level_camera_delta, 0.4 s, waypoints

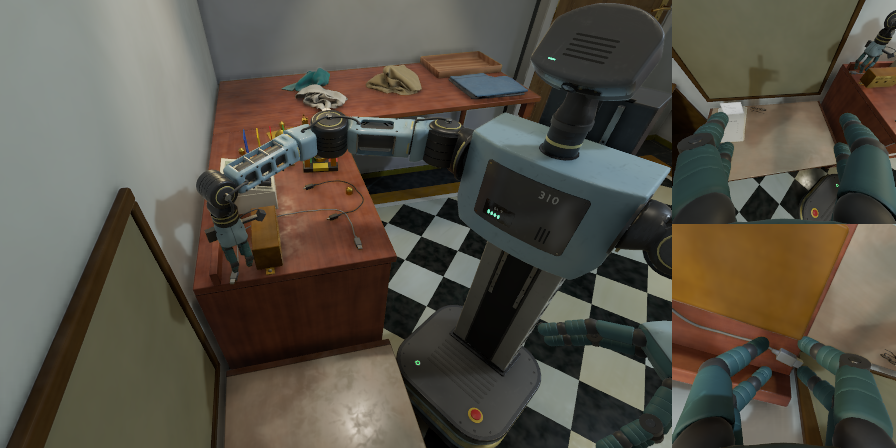R -264 662 608, 0 100 0, 51 0 -86, 29, tips 19 -23 131, 19 22 131, -19 23 131, -19 -22 131. L 276 427 181, -83 56 -1, -5 -6 100, 112, tips 19 66 131, 19 -66 131, -19 -66 131, -19 66 131. Base. Camera 715, -2 67 74, 100 2 0

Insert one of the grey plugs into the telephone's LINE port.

R500500502500489500501t500500500i500501500m500501500r500499500 L500500499500500500500 B500500500
